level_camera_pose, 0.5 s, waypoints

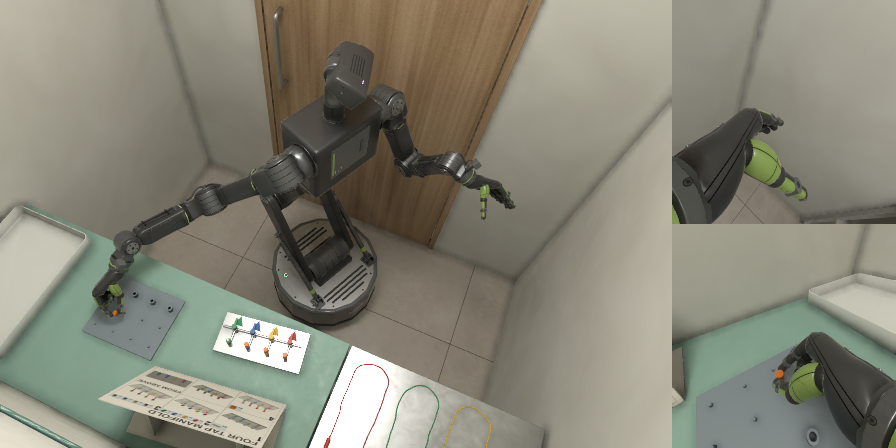R -639 1480 534, 23 75 -62, -94 -1 -35, 3, tips 15 33 124, 16 59 126, 7 44 67, -10 41 59, -21 40 53. L 576 1358 853, 34 49 -80, -90 -9 -43, 96, tips 15 12 123, 21 -106 124, 4 -106 125, -13 -107 122, -28 -104 102. Base. Camera 1542, 3 86 50, 100 -3 0
R340870384523575438406499465003t500500500i500500500m500500500r500500500l500500500 L644840463534549420410491457096t500500500i500500500m500500500r500500500l500500500 B500500500

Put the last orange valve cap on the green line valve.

R368865377534575443415499448001t502512496i502488496m500501497r499502497l500502498
